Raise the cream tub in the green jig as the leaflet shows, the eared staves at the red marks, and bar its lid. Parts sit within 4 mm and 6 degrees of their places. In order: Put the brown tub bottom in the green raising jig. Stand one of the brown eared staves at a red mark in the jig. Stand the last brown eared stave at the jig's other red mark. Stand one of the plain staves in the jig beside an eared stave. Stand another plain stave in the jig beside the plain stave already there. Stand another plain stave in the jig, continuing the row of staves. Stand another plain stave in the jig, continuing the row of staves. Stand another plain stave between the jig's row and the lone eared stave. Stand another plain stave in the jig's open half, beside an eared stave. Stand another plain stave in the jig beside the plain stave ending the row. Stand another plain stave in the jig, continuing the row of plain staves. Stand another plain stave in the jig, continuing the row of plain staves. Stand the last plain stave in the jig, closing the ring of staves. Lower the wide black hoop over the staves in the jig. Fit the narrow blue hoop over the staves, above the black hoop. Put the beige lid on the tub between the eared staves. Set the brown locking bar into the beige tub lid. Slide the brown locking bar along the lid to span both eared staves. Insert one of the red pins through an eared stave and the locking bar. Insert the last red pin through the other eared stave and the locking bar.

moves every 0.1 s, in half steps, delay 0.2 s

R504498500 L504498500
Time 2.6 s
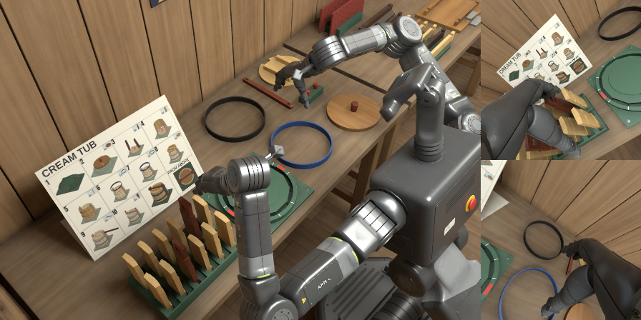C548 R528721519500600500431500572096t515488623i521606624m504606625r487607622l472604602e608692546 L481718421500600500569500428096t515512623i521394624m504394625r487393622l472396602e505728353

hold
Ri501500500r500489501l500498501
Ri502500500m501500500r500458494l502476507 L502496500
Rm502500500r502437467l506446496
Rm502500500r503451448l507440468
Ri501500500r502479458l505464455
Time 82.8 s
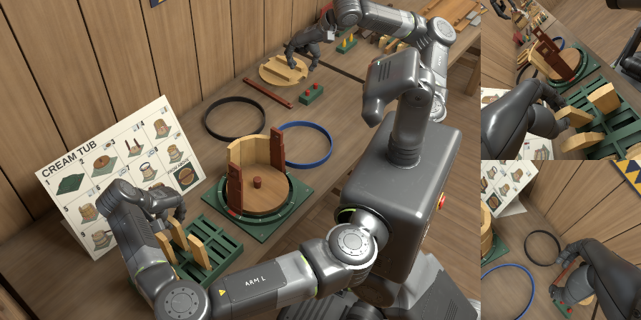C548 R536706534500600500408500538040t515520624i524574626m506574625r490540566l478539559e629690540 L447737420502600502433503426009t515467624i523442625m505442625r490460562l479461556e466690338

L521474534500462500500t501489497i499507498l500500498
L530486547502446500500i499506498m500504498r500499498l500499498
L533490555502438500500t501490497e509482483
L536494559502434500500r499499499l500499499e507476489
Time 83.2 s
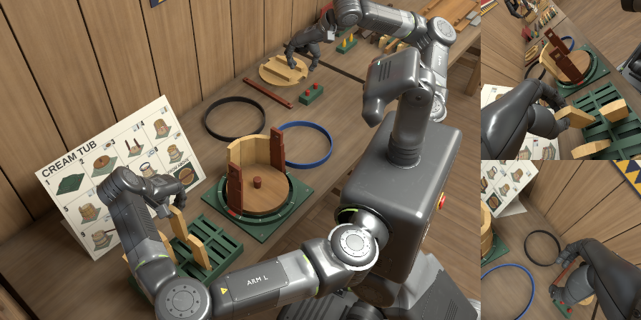C548 R536706534500600500408500538040t515520624i524574626m506574625r490540566l478539559e629690540 L449729424502600502443503418010t515467624i523442625m506442625r491460559l479460553e467687337

L536496561502432502500t501491497i499505498r499499499l500499499e504472500
L536498561502432502500e501466510
L536500563504432502500r500499499l500499499e496462526
L538500563504432500500t501489497i499506498r500499499e494454541
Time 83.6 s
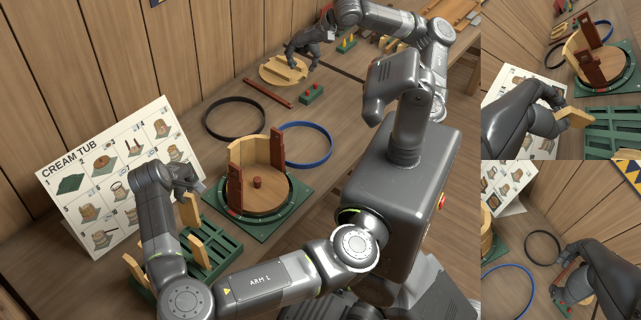C548 R536706534500600500408500538040t515520624i524574626m506574625r490540566l478539559e629690540 L455728435501600503483503402010t515467624i523442625m506442625r490459557l478459552e468683335

L538502561502434500500t501487496i499507498m500505498r500498499e489458557
L536500561502432500500e487458576
L536502561502432502500e486464592
L534502561502430502500e490466611
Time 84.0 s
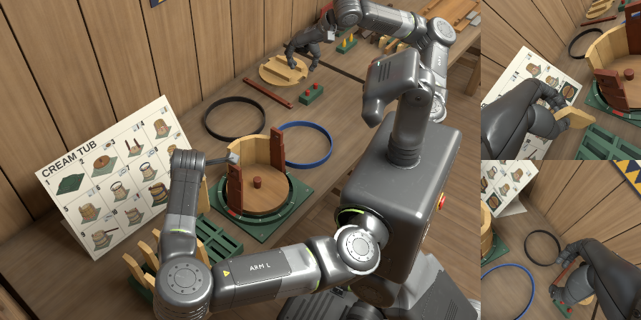C548 R536706534500600500408500538040t515520624i524574626m506574625r490540566l478539559e629690540 L462729447499600504526504404010t515467624i524442625m506442625r490457556l478458551e467675343

L534502561502432502500e497466623
L534500561502432502500t502489497i499506498
L534502561502432502500
L536502559502432500500
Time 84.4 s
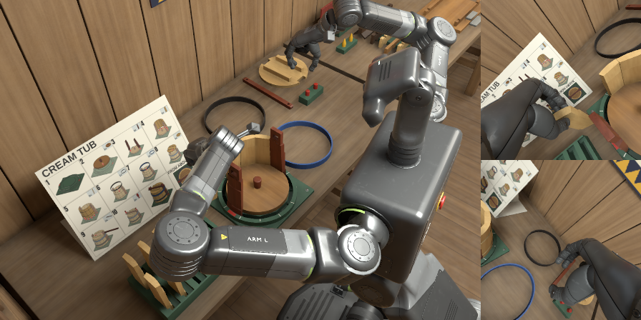C548 R536706534500600500408500538040t515520624i524574626m506574625r490540566l478539559e629690540 L468729459496600504565505425010t515467624i524443625m506442625r490457556l478458551e465668362

L533502557500434500500e535486637
L530500547500444502500t501490497m500504498e537490615
L523500536500456502500e534492587
L514500519e521500550
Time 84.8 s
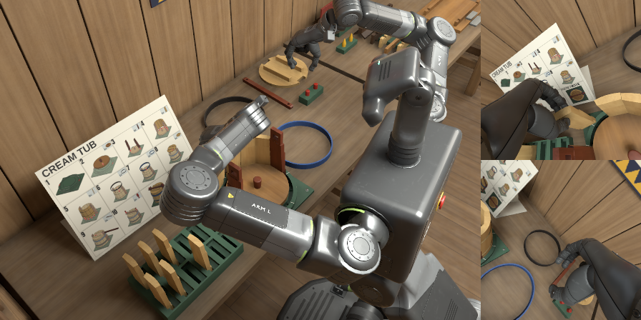C548 R536706535500600500408500538040t515520624i524574626m506574625r490540566l478539559e629690540 L475730470495600502591506460010t515467624i524443625m506442625r490457556l478458551e469665388

L505500506500490500500
hold
hold
hold
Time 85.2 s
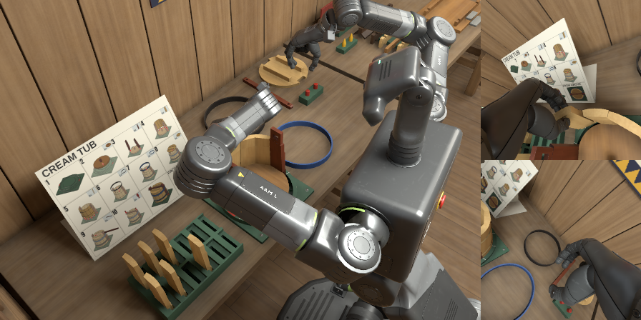C548 R536706535500600500408500538040t515520624i524574626m506574625r490540566l478539559e629690540 L478731476493600501598507479010t515467624i524443625m507442625r490457556l478458551e473664400

L504502504504496500500
L507508505506492499500
L507516505
L504522500
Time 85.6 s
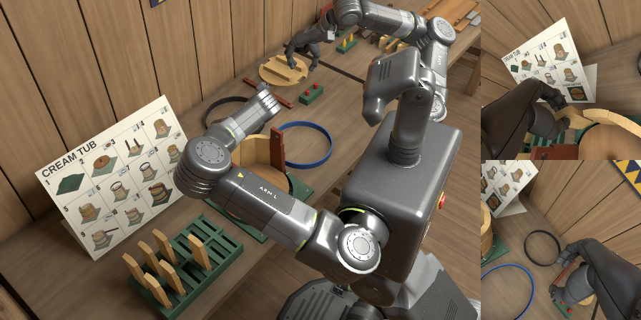C548 R536706535500600500408500538040t515520624i524574626m506574625r490540566l478539559e629690540 L478731476494600501598507480010t515467624i524443625m506442625r490457556l478458551e473664400

L502522498
L502520496
hold
L502504498
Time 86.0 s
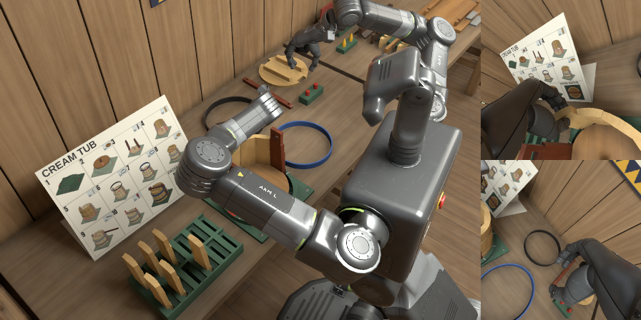C548 R536706535500600500408500538040t515520624i524574626m506574625r490540566l478539559e629690540 L479735477494600503598507483010t515467624i524443625m507442625r490457556l478458551e473667402

L500498498
hold
hold
Lt502490498
hold
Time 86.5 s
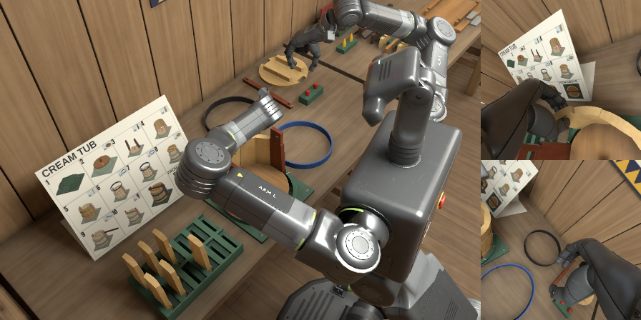C548 R536706535500600500408500538040t515520624i524574626m506574625r490540566l478539559e629690540 L479737477494600503598507483010t515467624i524443625m507442625r490457556l478458551e473668402

hold
L500496496t502491497
Lt502492498i499505498
Lt502493498m499503499
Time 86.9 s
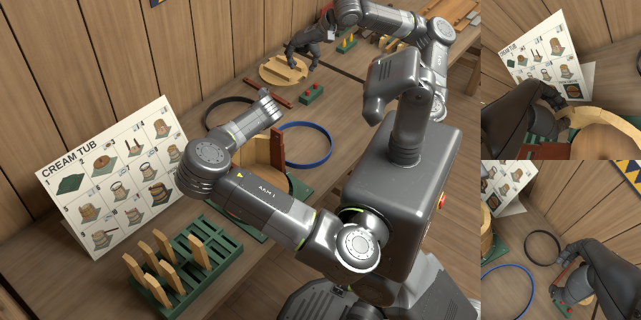C548 R536706535500600500408500538040t515520624i524574626m506574625r490540566l478539559e629690540 L479737477494600503598507483010t515467624i524442626m507442625r490457556l478458551e473668402

Lt501494498
Lt501493498r500501501
L502506498t501492498m500503499
L502520498500502500500t501490497
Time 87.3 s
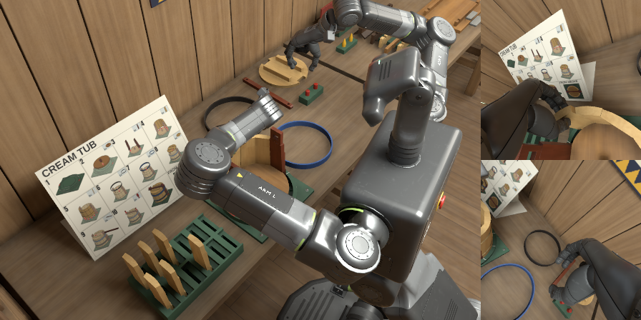C548 R536706535500600500408500538040t515520624i524574626m506574625r490540566l478539559e629690540 L479736477494600503598507483011t516468624i524442625m506442625r490457556l478458551e473668402

L502524498500504500500t501495499i499503499m500502499r500499500
L500514498t500501500i500501500m499500500
Li500499500m500499500
Lt500502500i500498500m500498500
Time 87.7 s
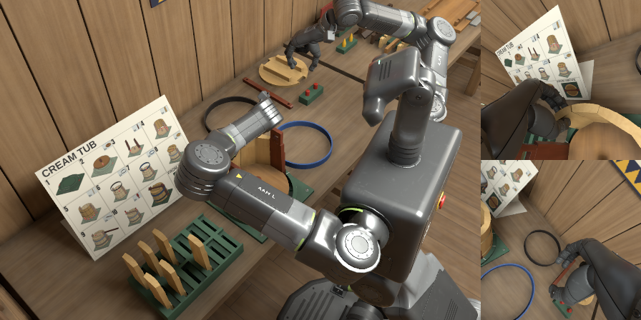C548 R536706535500600500408500538040t515520624i524574626m506574625r490540566l478539559e629690540 L479740477494600503598507481011t516468624i524442625m506442625r490457556l478458551e473670403

Lt500502500i500497500m500497500
Lt500503500i500497500m500497500
Lt500506500i500492500m500493500r500502503l500501503
Lt500504500m501493500r500501503
Lr500502506l501502506
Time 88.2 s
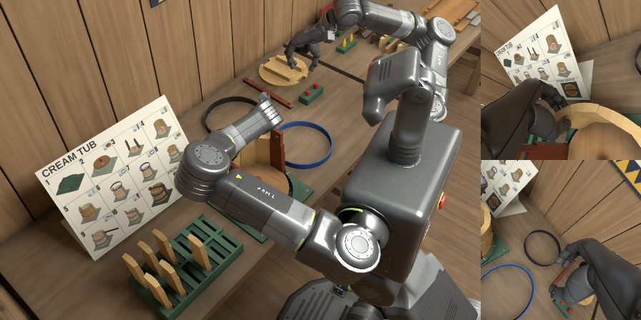C548 R536706535500600500408500538040t515520624i524574626m506574625r490540566l478539559e629690540 L479740477494600503598507481017t515471624i524439626m505439625r490457556l478458551e472670403

Li500498500r500501504l500501503
Lr500500503l500500503
Lr500500502l500500502
L502482498r500500502
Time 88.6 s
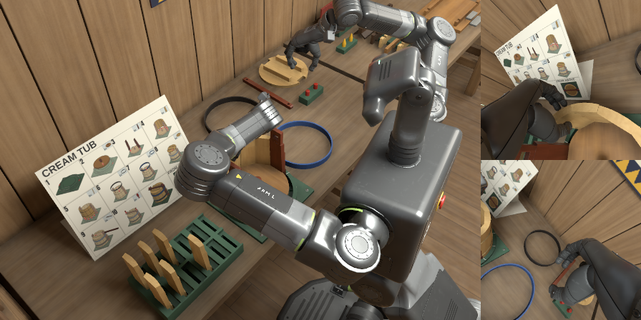C548 R536706535500600500408500538040t515520624i524574626m506574625r490540566l478539559e629690540 L479740477494600503598507481028t515475624i524432625m506432625r490459562l478460556e472670403

L500454498r500500502e507472493
L495432488498510500500r500500502l501500501e504460474
L486428477494524503500r500501501e495458450
L480438460490540503500r500501501l500501501e485466425
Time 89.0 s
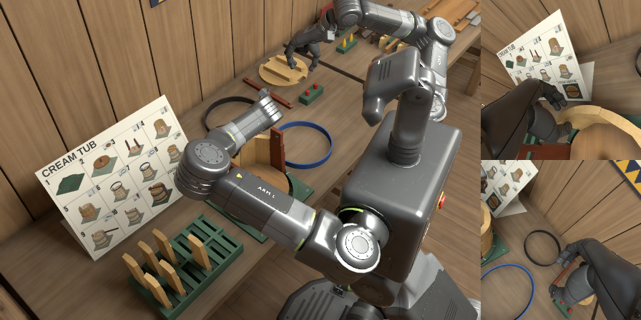C548 R536706535500600500408500538040t515520624i524574626m506574625r490540566l478539559e629690540 L479735477494600503598507481028t515475624i524432625m506432625r490459565l478460558e473668402

L475452446488552503500l500501501
L474468436486560505500
L478478432489562507500
L481488427489562507500
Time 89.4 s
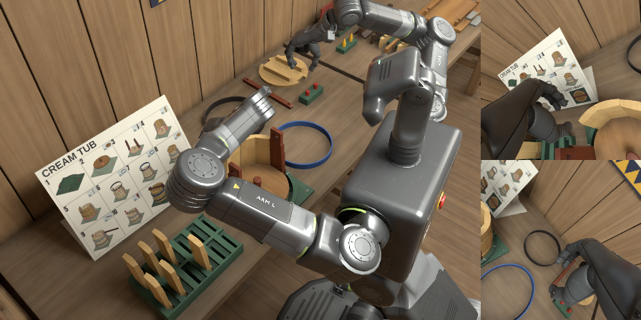C548 R536706535500600500407500538040t515520624i524574626m506574625r490540566l478539559e629690540 L475725469492600498589506454028t515475624i524432625m506432625r490460566l479461560e471661389

L485492425491562507500e491512380
L487498423493562509500
L489500423493562509500
L489506421493562509500
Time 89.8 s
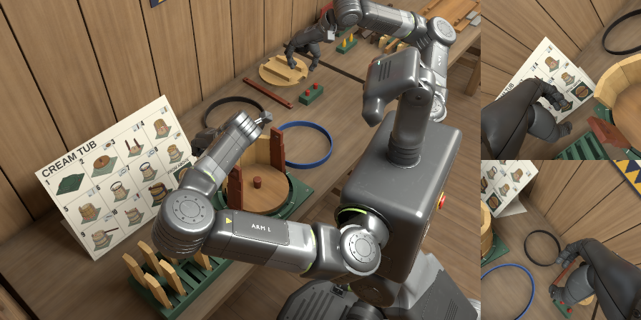C548 R536706535500600500408500538040t515520624i524574626m506574625r490540566l478539559e629690540 L471722456485599496562506422028t515475624i524432625m506432625r490460566l479461560e467663367

L487506421495562509500
L487506419497564510500
L487506419497564510500
L489506419497562512500
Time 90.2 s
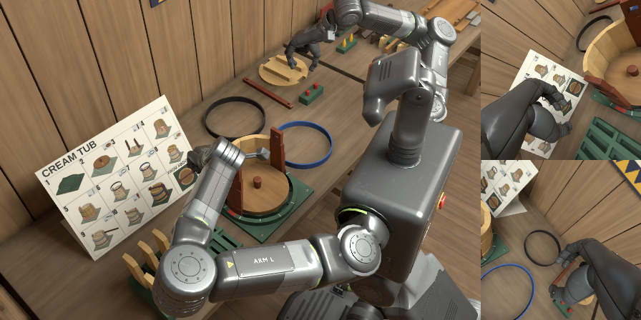C548 R536706535500600500408500538040t515520624i524574626m506574625r490540566l478539559e630690540 L468723441478598500526505403028t515475624i524432625m506432625r490460566l479461560e469669343

L489508421499562512500
L487508421501562512500
L485510421501564512500
L485514421501562514500
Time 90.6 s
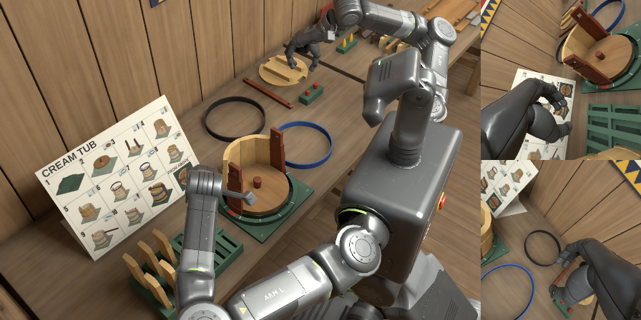C548 R537706534500600500408500538040t515520624i524574626m506574625r490540566l478539559e630690540 L466725426472596509484505401028t515475624i524432625m506432625r490460566l479461560e476679323

L487516421503562514500
L487524429505556512500
L491532447505544510500
L493534467503528506500
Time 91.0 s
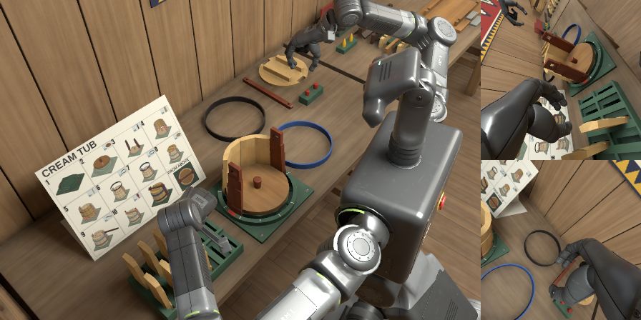C548 R536706534500600500408500538040t515520624i524574626m506574625r490540566l478539559e630690540 L463727411471593523446504416028t515475624i524432625m506432625r490460566l479461560e485688310

hold
hold
hold
hold
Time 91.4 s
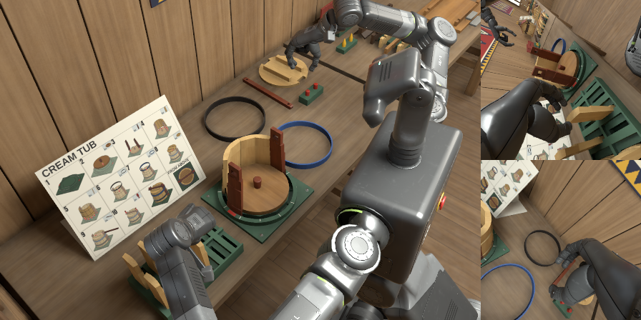C548 R536706534500600500408500538040t515520624i524574626m506574625r490540566l478539559e630690540 L462732406472591530433504426028t515475624i524432625m506432625r490460566l479461560e489691306

L500500500
hold
L500502502
hold
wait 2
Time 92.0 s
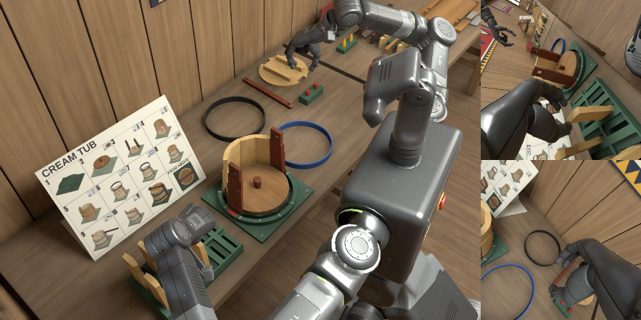C548 R536706534500600500408500538040t515520624i524574626m506574625r490540566l478539559e630690540 L462733406472591530433504426028t515475624i524432625m506432625r490460566l479461560e489691306

L498516502500502500500
L496532502
L496544502498502500500
L498538500t500497500i500503500m500502500
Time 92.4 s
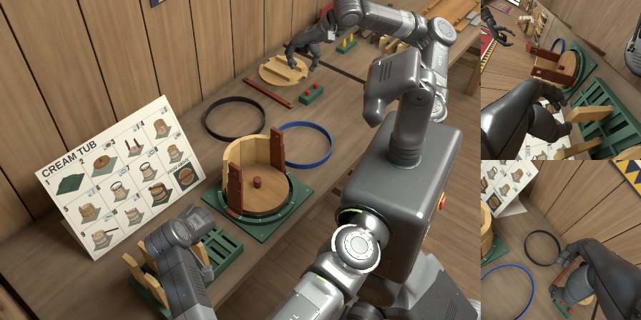C548 R537706534500600500408500538040t515520624i524574626m506574625r490540566l478539559e630690540 L462734406472591530432504426028t515475624i524432625m506432625r490460566l479461560e488691306

L500524500t500491500i500505500m500508500
Lt500495500i500505500m500507500
Lt500495500i500506500
L500500500t500496500i500506500m500504500
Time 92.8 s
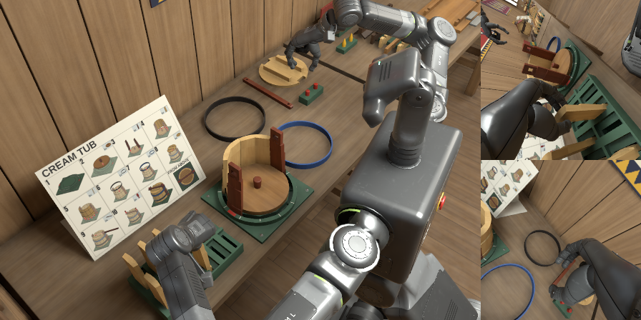C548 R536706534500600500408500538040t515520624i524574626m506574625r490540566l478539559e630690540 L462741406472591529432503427019t515470625i524435626m506437625r490460566l479461560e488692307

Lt500492498i499504499m500503499r500500499l500500499
Lt501483494i498507497m499508497r500500497l501500497
Lt502482493i498508496m499508496
L500494500t501486495i499508497r500500497l501499497
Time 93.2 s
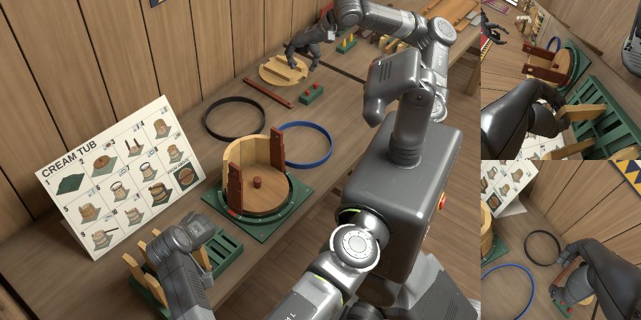C548 R537706534500600500408500538040t515520624i524574626m506574625r490540566l478539559e630690540 L462741406472591529432503427011t515466624i524440625m506440625r490460566l479461559e488692307

L500472500t501486495i499509497m500508497r500500497l501500497
L500450502t501484494m500509496r500500497l500500498
L500442504500496500500t501483494r500500497l500500498
L503448510500490500500t501484494r500500497l500500498
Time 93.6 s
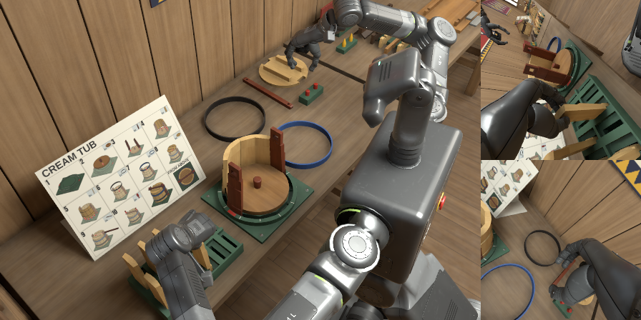C548 R536706534500600500408500538040t515520624i524574626m506574625r490540566l478539559e630690540 L461738406472591530432503427009t515465624i523440625m506441625r490460561l479461555e488692307

Re500502500 L506460522500474500500m499508497l500499498e500486502
L509472535500458500500t501485495r500499498l500499498e497486506
L512484547500444500500e487484515
Re502496500 L513490555502438500500r499499499l500499499e480480526
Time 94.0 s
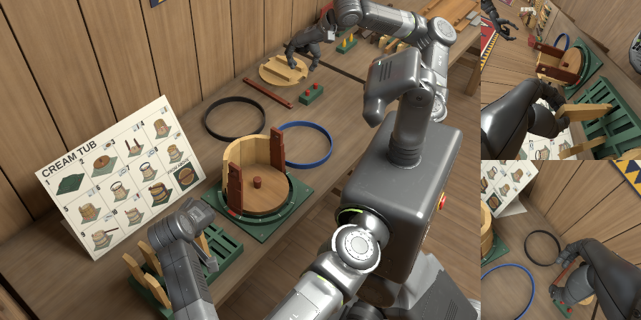C548 R536705534500600500408500538040t515520624i524574626m506574625r490540566l478539559e629690540 L462729409469591526441503420009t515465624i523440625m506441625r491460558l479460553e488690307

L513492557502434500500t501486495i499507498r499499499e467470537
L513492557502434500500m500507497l500499499
L513494559502434500500r500499499
L512494561504432502500t501487496r500498499
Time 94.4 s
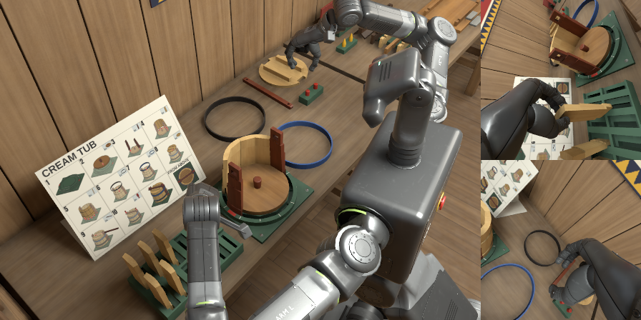C548 R537706534500600500408500538040t515520624i524574626m506574625r490540566l478539559e630689540 L464728418461591512477503403010t515465624i523440625m506441625r490459557l478459551e484686312

L512494561504430502500
L510496561504430502500t500488496
L512496561502430502500i499506498m500506497e452444653
L509498559502430502500e467448662
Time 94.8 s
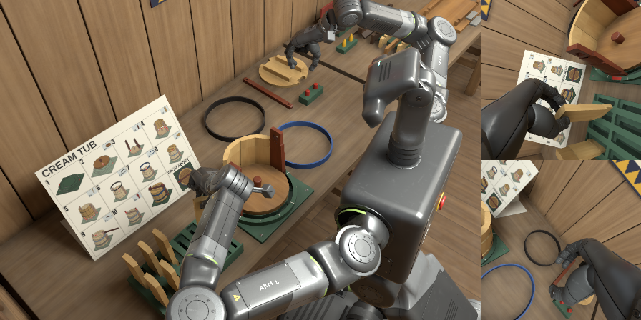C548 R536706534500600500408500538040t515520624i524574626m506574625r490540566l478539559e630689540 L466727429459591495522504402010t515465624i524440625m506441625r490457556l478458551e473678329

L509498559502430502500e481456662
L509498557502430500500e497470661
L511498557500432500500
L509498555500430500500
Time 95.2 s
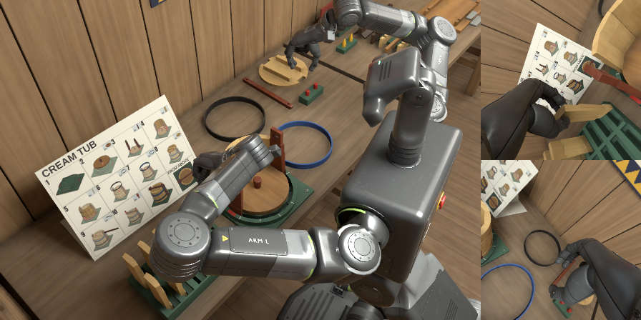C548 R536706535500600500408500538040t515520624i524574626m506574625r490540566l478539559e630689540 L469727440465591478563506422010t515465624i524440625m507441625r490457556l478458551e465668358

L509500555500432502500e532476634
L509500553500430502500e550460626
L509500549500432502500e557464615
L512502547500430502500e558478607
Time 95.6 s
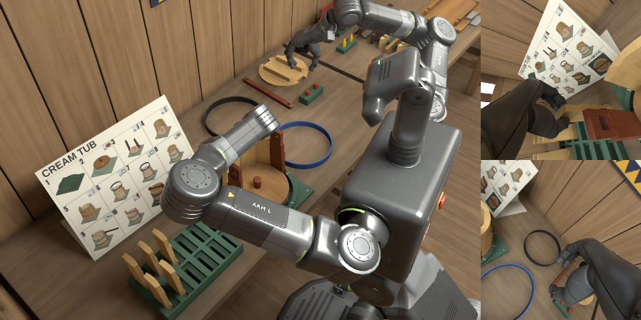C548 R536706535500600500408500538040t515520624i524574626m506574625r490540566l478539559e630689540 L471727451478591465591506458010t515465624i524440625m507441625r490457556l478458551e468665386

L512508543502432502500e557490597
L514510539502434502500e546514588
L513512531500442502500e526542570
L512510523500454500500e511552549
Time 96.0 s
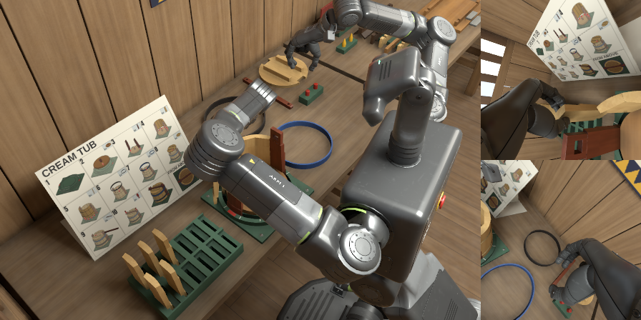C548 R536706535500600500408500538040t515520624i524574626m506574625r490540566l478539559e629689540 L474728460495591459600507503010t515465624i524440625m507441625r490457556l478458551e479660407

L507508511500472500500e505538530
Le501518512
hold
hold
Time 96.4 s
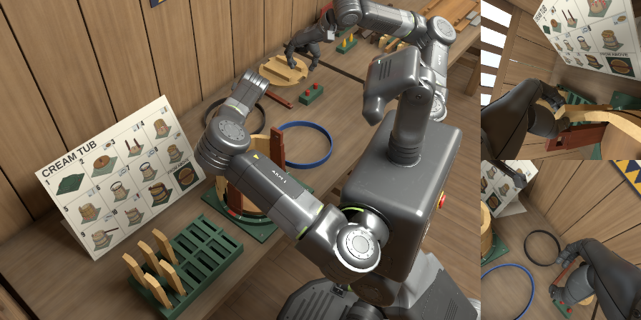C548 R536706535500600500408500538040t515520624i524574626m506574625r490540566l478539559e629689540 L476731465506591459595507530010t515465624i524440625m507441625r490457556l478458551e482667417

hold
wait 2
L500496496
hold
hold
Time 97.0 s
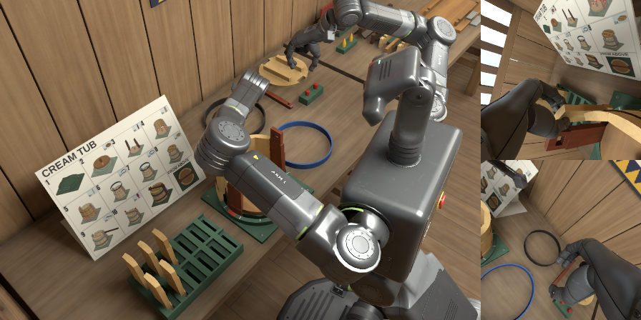C548 R536706535500600500408500538040t515520624i524574626m506574625r490540566l478539559e629689540 L476731465506591459595507530010t515465624i524440625m507441625r490457556l478458551e482668417

hold
L512502499
L520506502500500498500
L522516504t502488496i499505498m499507496
L516524503
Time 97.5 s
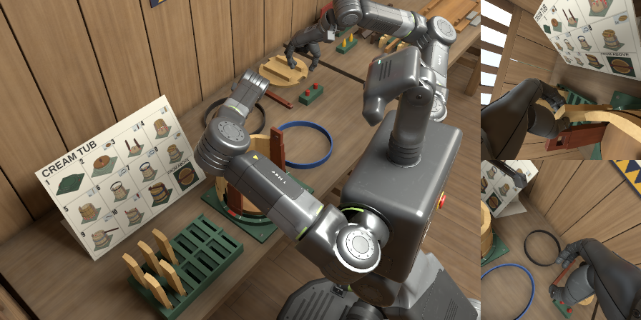C548 R536706535500600500408500538040t515520624i524574626m506574625r490540566l478539559e629689540 L476730465506591459595507530010t515465624i524440625m507441625r490457556l478458551e482668417

L508528499
L504524496t501486495i499507498m499508497
L500514496t501484495i499508498
hold
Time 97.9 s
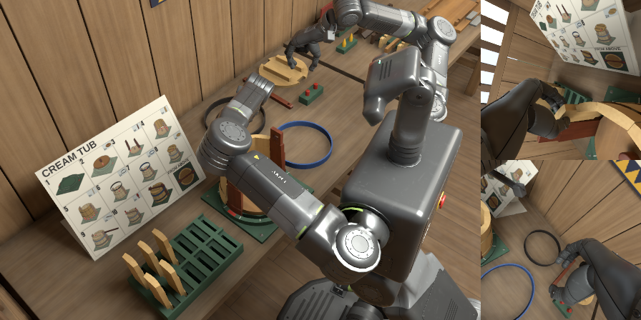C548 R536706535500600500408500538040t515520624i524574626m506574625r490540566l478539559e629689540 L480735466507591459595506530010t516465624i523440625m506441624r490457556l478458551e483671419

L500504498
Lt502485495i499507498
Lt502486495i499506498m500507497
L500498498t501487496m500506498
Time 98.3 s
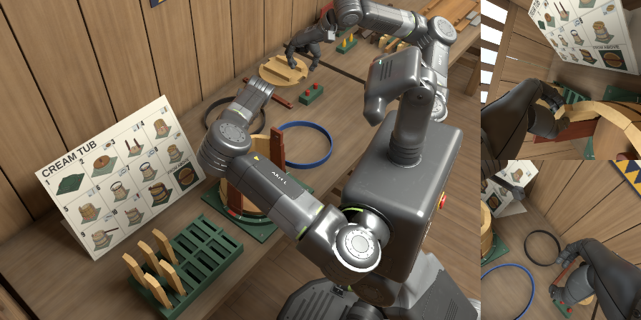C548 R537706534500600500408500538040t515520624i524574626m506574625r490540566l478539559e629689540 L480736465507591459595507530009t515465624i523441625m505442624r490457556l478458551e483671419

L500490498i499505498
L500488498t501488496
hold
L500494496
hold
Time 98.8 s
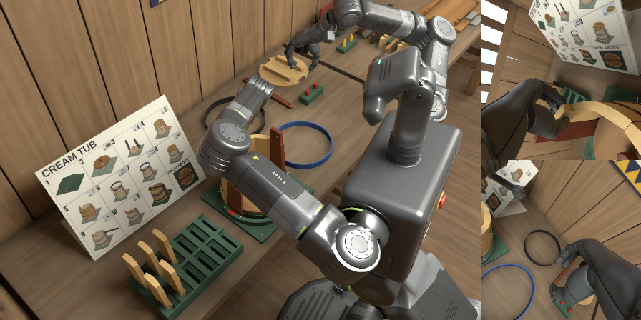C548 R536706535500600500408500538040t515520624i524574626m506574625r490540566l478539559e629689540 L480735465507591459595506530010t515465624i523440625m506441625r490457556l478458551e483671419

hold
L500498498500504496500
L500498498497508494500
L500506498497508494500e494516501
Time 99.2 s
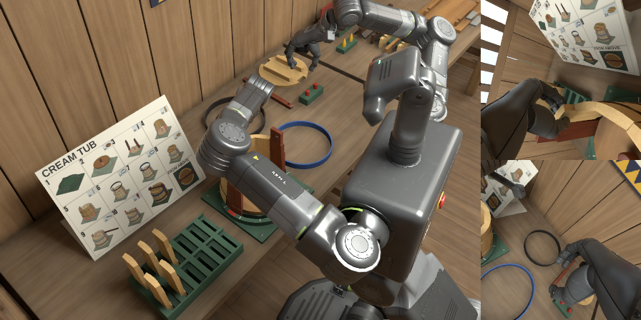C548 R536706535500600500408500538040t515520624i524574626m506574625r490540566l478539559e629689540 L480735465507591459595506530010t515465624i523440625m506441625r490457556l478458551e483671419

L500514498
L500514498
hold
hold
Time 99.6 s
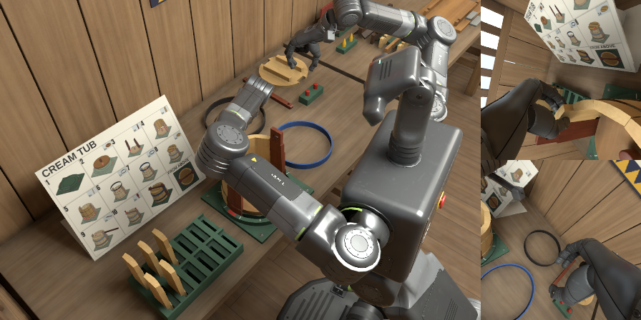C548 R536706535500600500408500538040t515520624i524574626m506574625r490540566l478539559e629689540 L480736465508590457597504525010t515465624i523440625m506441625r490457556l478458551e482673418

hold
hold
L502510496
L502522496t500491498i500505499m500505498
L502522496t500497499i500502499m500502499e496520502
